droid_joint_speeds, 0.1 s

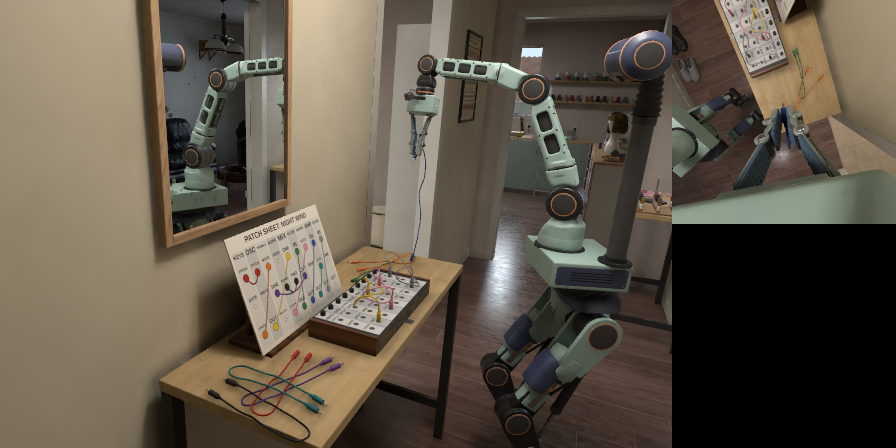R joints 30 18 6 67 8 94 95, 495 -169 1257, 9 14 -99, 88 -47 1, 11. Torso joints 360. Base. Camera 622 1502 1450, 8 -96 -28, -99 -9 3

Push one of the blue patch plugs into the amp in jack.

[0.03, -0.12, 0.00, 0.07, 0.00, 0.02, -0.13, 1.00, 0.000, 0.000, 0.000, 0.00]
